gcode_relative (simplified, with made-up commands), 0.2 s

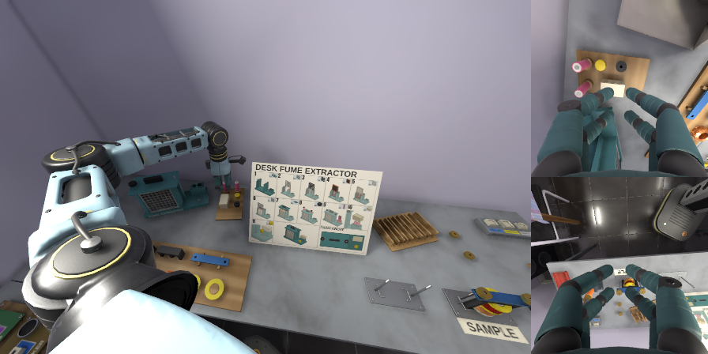R 433 -497 322, 0 0 -100, -41 91 0, 15, tips 19 -16 131, 19 16 131, -19 16 131, -19 -15 131. L 428 471 138, -1 0 -100, -72 -69 0, 15, tips 18 16 131, 19 -15 131, -19 -15 131, -19 15 131. Base. Head 36 42. Camera 121 49 628, 60 44 -67, 59 -81 0

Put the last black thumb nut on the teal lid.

T1 G91 G1 X0.3 Y-0.3 Z-0.2 A0.0 B0.0 C0.0 S15.4
T2 G91 G1 X9.3 Y-11.1 Z-36.3 A0.0 B0.0 C0.0 S14.9
